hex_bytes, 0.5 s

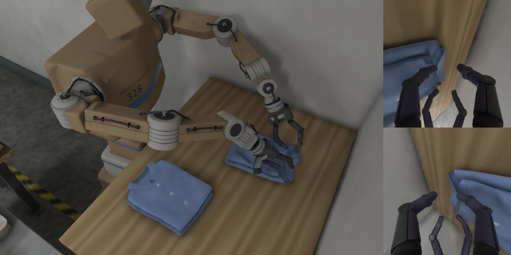R 308 880 609, 71 70 -2, -62 64 46, 39, tips 0 -28 146, 0 27 146. L 361 881 708, 44 72 -54, 72 -64 -27, 39, tips 0 28 146, 0 -28 146. Base. Camera 1744, -1 74 67, 100 2 0

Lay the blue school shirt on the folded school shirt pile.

7867E463C6A780283DAF380080080080080080079781C63D94E8C1815AF1800800800800800800800800800
